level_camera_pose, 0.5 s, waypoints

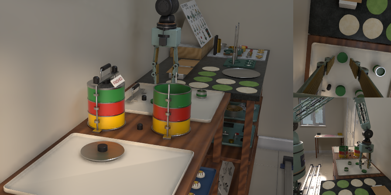R 93 511 1820, 0 100 0, 95 0 -32, 67. Camera 573, 0 31 95, 100 -2 0
R523628705500600500595500468067

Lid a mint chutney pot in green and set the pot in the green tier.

R523635705
